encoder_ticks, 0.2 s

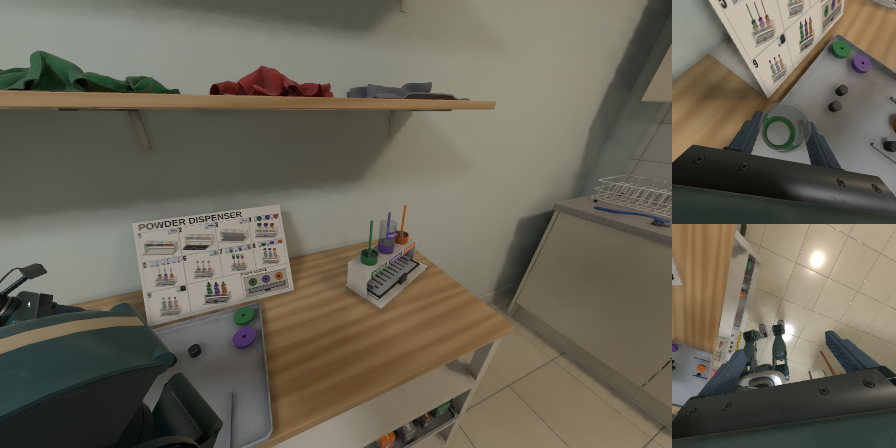R joints 155 38 -125 82 -45 108 -144, 404 -255 497, 0 0 -100, 0 -100 0, 110. L joints 95 134 -107 67 -46 70 -88, 83 721 120, 64 -10 -76, -15 -99 0, 57. Torso joints 417. Base. Head 34 27. Camera 105 52 555, 74 50 -45, 56 -83 0
3811,2481,626,2982,1541,3279,406,110,3125,3568,830,2809,1528,2845,1048,57,417,0,0,2048,2437,2352

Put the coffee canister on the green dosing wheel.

3812,2480,627,2978,1542,3281,405,110,3079,3559,866,2925,1518,2763,1162,52,416,0,0,2048,2437,2352
